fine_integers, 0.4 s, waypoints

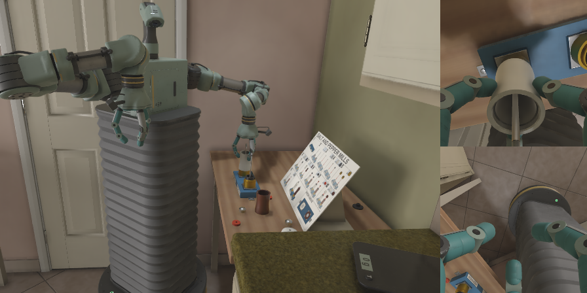R 299 -329 325, 0 0 -100, -95 31 0, 43, tips 0 -30 147, 26 14 146, -26 15 146. L 357 239 122, 0 0 -100, 81 -58 0, 43, tips 0 30 146, 23 -14 146, -28 -15 146. Base. Camera 975 -903 605, -52 79 -33, 82 56 4
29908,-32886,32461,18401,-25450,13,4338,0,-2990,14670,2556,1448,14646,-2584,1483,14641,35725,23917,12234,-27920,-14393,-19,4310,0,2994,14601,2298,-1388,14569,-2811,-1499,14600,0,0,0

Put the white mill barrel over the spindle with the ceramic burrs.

29854,-32893,32474,18380,-25427,-145,4348,0,-3040,14652,2643,1535,14679,-2590,1520,14676,35728,23979,12005,-27887,-14398,82,2816,-100,1390,13999,894,-389,13966,-872,-60,13701,-7,-2,1
